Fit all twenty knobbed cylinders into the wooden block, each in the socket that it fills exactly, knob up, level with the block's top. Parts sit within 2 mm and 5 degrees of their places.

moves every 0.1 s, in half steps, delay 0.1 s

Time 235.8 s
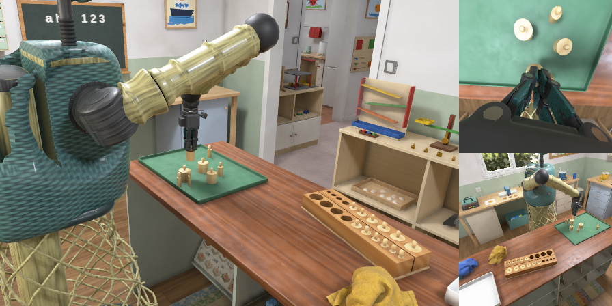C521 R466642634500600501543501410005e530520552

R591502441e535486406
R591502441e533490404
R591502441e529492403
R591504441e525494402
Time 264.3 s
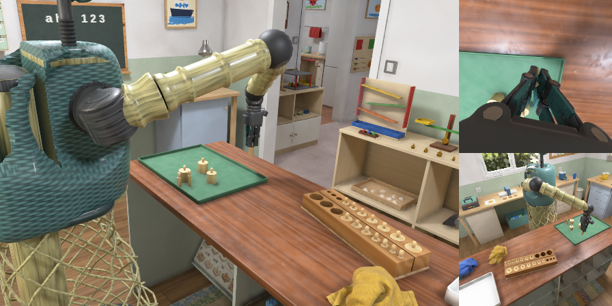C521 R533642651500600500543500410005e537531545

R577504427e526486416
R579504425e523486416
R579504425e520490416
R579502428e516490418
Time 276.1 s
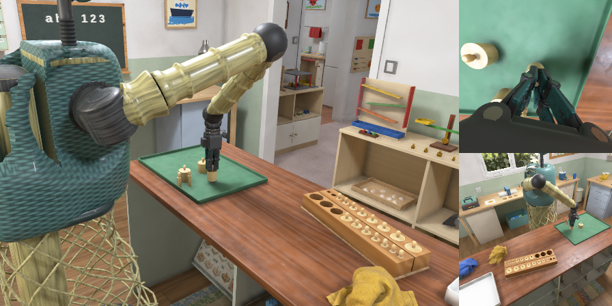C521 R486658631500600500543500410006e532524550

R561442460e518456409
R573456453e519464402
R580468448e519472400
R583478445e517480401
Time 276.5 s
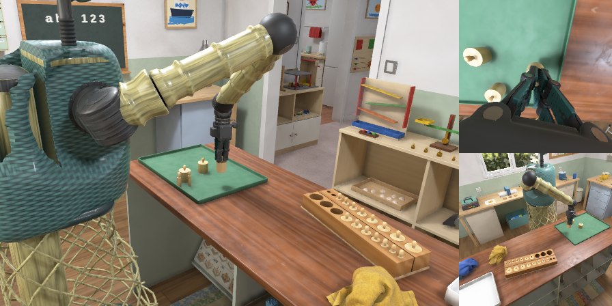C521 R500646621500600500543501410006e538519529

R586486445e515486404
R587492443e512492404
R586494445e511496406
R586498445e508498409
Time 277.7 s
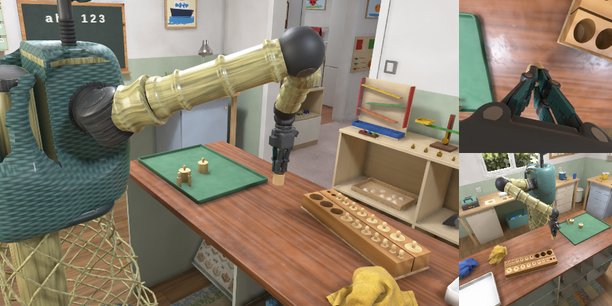C521 R554642583499600501543501410006e544526481

R586504445e491514434
R587504443e490512438
R587504443e491512444
R586508445e491514447
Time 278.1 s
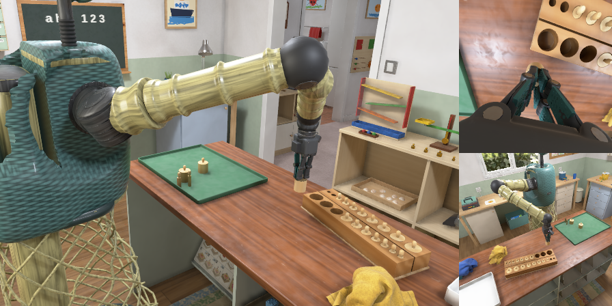C521 R573642570499600501543501410006e543531470

R586510445e491514452
R580510448e491514455
R572510454e493514462
R558514463
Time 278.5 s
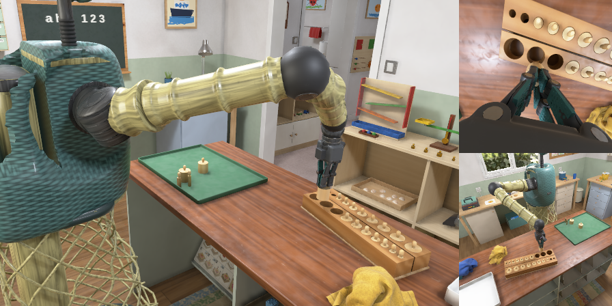C521 R594643556499600501543501410006e543537462

R542522476
R525526487
R511526496
R503518503
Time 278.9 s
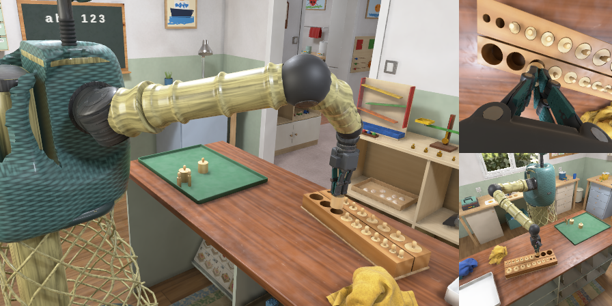C521 R601648550500600500543500410006e544539462

R500510503
hold
hold
hold
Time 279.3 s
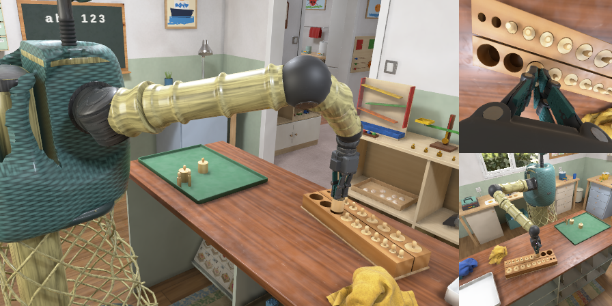C521 R601649550500600500543500410006e544540462

R502504504
R500508503
R500510503
R502510501
R503510503
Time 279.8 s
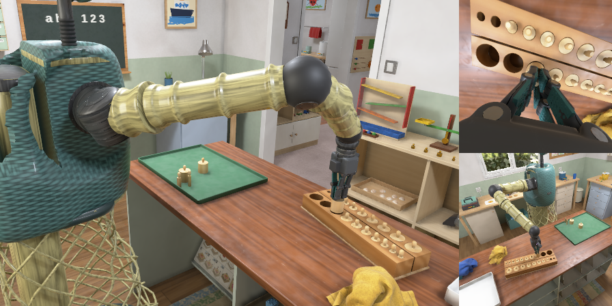C521 R601651550500600500543500410006e544540463

R502510501
R500510503
R500510503
R503510503
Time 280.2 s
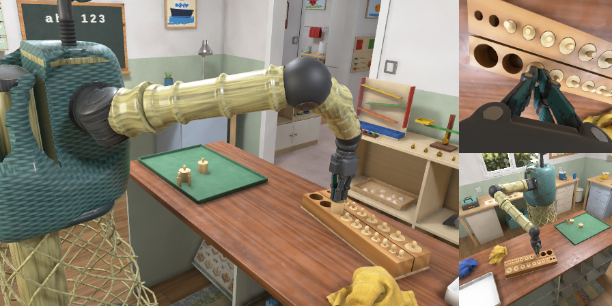C521 R601652550500600500543500410006e545540463

R503512503
R500512503
R500514503
R502514501
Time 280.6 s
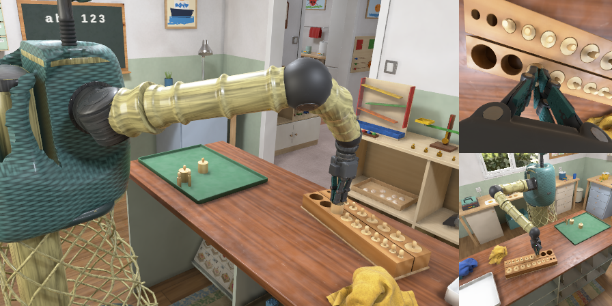C521 R601654551500600500543500410006e545541464

R502514501
R502512501
R502512501
R502514501
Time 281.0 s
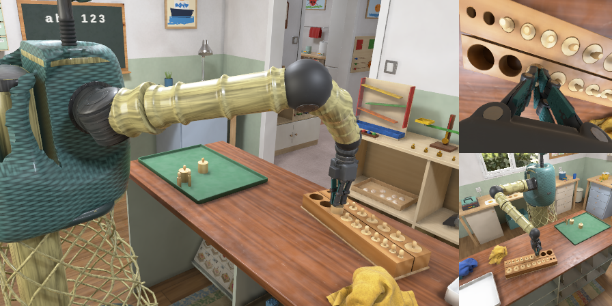C521 R601657550500600500543500410006e545542465

R500514503
R500512503
R502512501
R502512501
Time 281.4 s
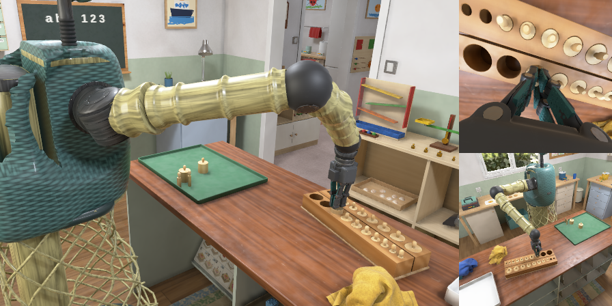C521 R601659550500600500543500410006e546543466

R502514501
R503514503
R502514504
R500512503
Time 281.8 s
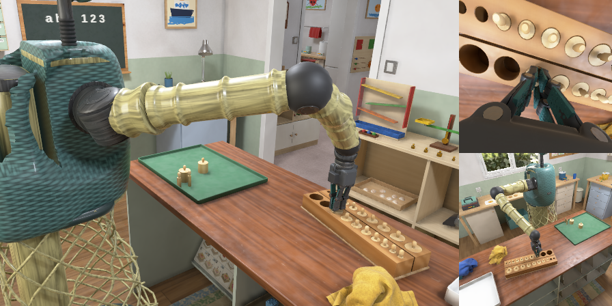C521 R601662551500600500543500410006e546544467

R502512501
hold
hold
R502506501500500500518
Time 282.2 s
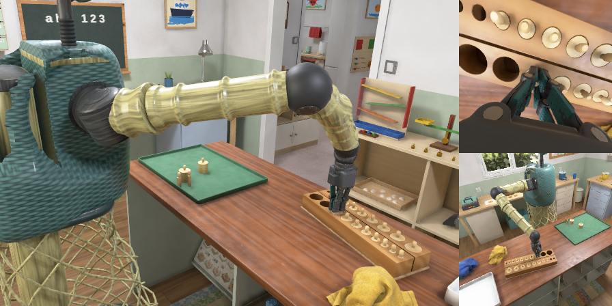C521 R601663550500600500543500410006e546544467

hold
hold
hold
R502502504
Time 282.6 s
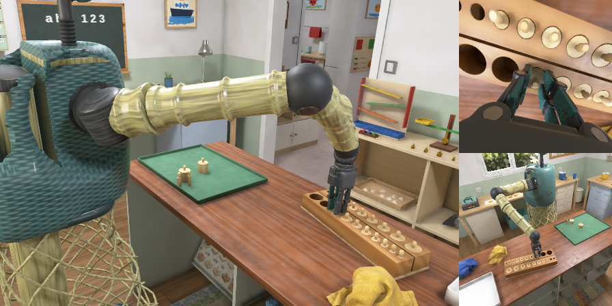C521 R601663550500600500543500410024e546544467

hold
hold
hold
R502486501
R500470503
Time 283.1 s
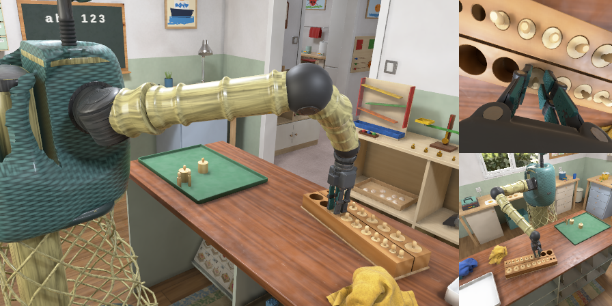C521 R601663550500600501543500410024e546544467

R488454508
R471446515e481468464
R445454526e481466467
R422470535e483466477
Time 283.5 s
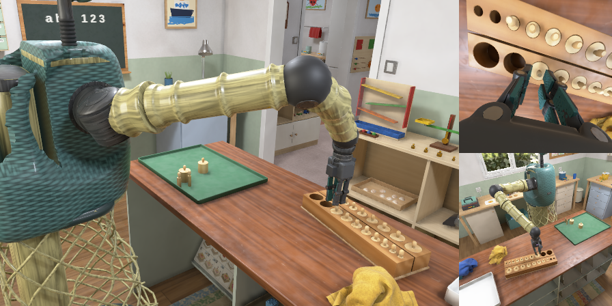C521 R598653552501600501543500410024e544539464

R409484543e486466488
R402496545e490472496
R402500545499500502500e492472503
R404502543e494476510
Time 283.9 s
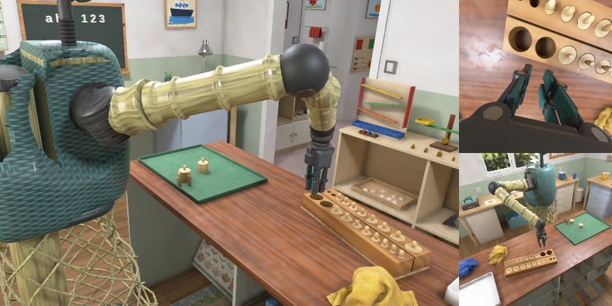C521 R576648561501600500543500410024e543532466

R402504545e494474513
R404504543e496476520
R402502545e496472526
R402504545e496474531
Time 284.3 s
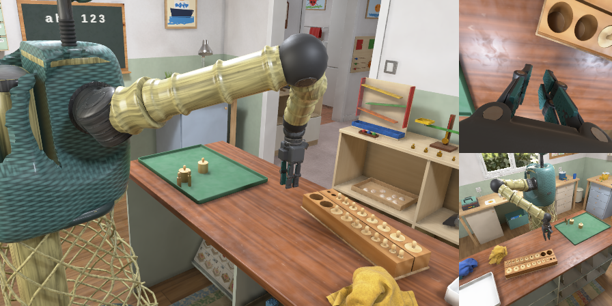C521 R557648570501600500543500410024e543528471

R402504545e496472539
R402504545e496472544
R404502543e495472549
R404504543e494474556
